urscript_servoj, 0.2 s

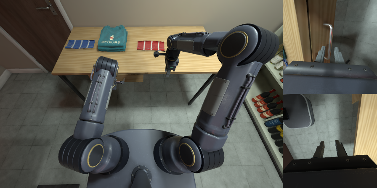R joints -9 41 -1 86 -22 59 -70, 530 -167 1012, 0 0 -100, 100 0 0, 33. L joints -11 84 -37 81 -24 -24 -52, 645 230 747, 64 0 -77, -77 -1 -64, 27. Torso joints 596. Base. Head 0 60. Camera 41 0 1592, 49 0 -87, 0 -100 0
servoj([-0.1492, 0.7089, -0.0230, 1.4936, -0.3927, 1.0220, -1.2164]) # right
rq_move(177) # right
servoj([-0.1944, 1.4691, -0.6536, 1.4093, -0.4236, -0.4104, -0.9039]) # left
rq_move(192) # left
set_torso([0.596])
set_base([0.000, 0.000, 0.0000])
set_head([-0.0017, 1.0520])

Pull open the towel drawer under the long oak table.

servoj([-0.1491, 0.7097, -0.0230, 1.4925, -0.3926, 1.0225, -1.2167]) # right
servoj([-0.1824, 1.4807, -0.6488, 1.3826, -0.4294, -0.3989, -0.9012]) # left
set_head([-0.0004, 1.0520])
